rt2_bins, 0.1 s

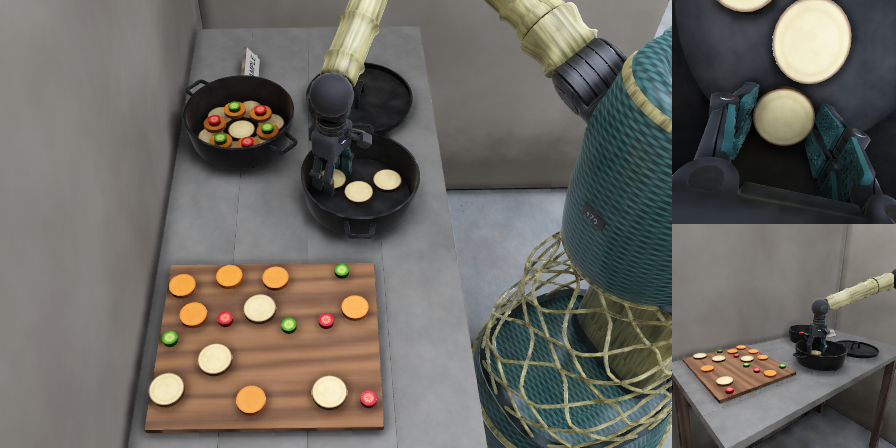R 551 -411 839, 0 0 -100, 83 56 0, 61. Base. Camera 993 575 1993, -26 -57 -78, -91 42 0

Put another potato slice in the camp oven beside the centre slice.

0 128 128 128 128 128 128 101 128 128 128
